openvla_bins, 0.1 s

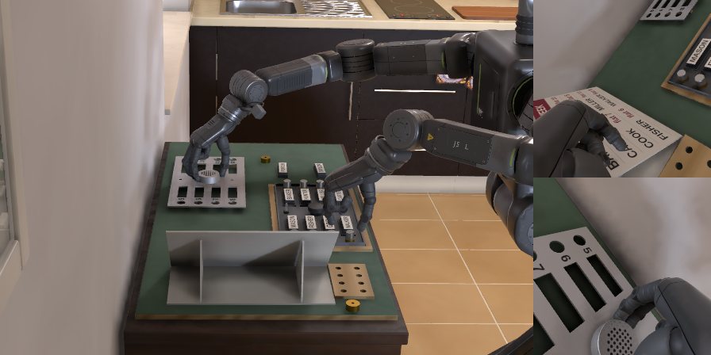R -136 -10 2092, -3 93 37, -91 13 -39, 49, tips 15 14 124, 23 78 125, 6 78 125, -10 40 66, -21 39 59. L 144 79 1606, -3 93 37, 92 17 -35, 25, tips 15 -19 124, 15 -74 125, 6 -43 74, -10 -40 66, -22 -39 60. Base. Camera 804, 3 -93 -37

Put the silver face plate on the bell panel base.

128 128 128 128 128 128 86 129 136 127 128 126 127 128 128 128 128 128 128 128 128 128 128 128 128 128 128 128 66 128 128 128 128 128 128 128 128 128 128 128 128 128 128 128 128 128 128
